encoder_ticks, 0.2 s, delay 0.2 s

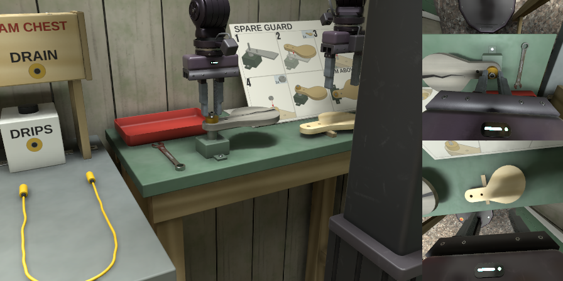R joints 55 69 -88 117 -67 -25 133, 331 -275 137, 0 0 -100, 1 -100 0, 70. L joints 81 18 -123 101 -56 -14 -13, 361 60 103, 0 0 -100, 6 100 0, 20. Torso joints 947. Base. Camera -378 377 330, 86 -37 -35, -40 -92 -2
2675,2829,1045,3380,1290,1765,3557,70,2974,2252,652,3192,1407,1886,1905,20,947,0,0,2048

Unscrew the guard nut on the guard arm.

2674,2828,1045,3380,1290,1764,3557,70,3009,2226,605,3196,1442,1909,1371,20,947,0,0,2048
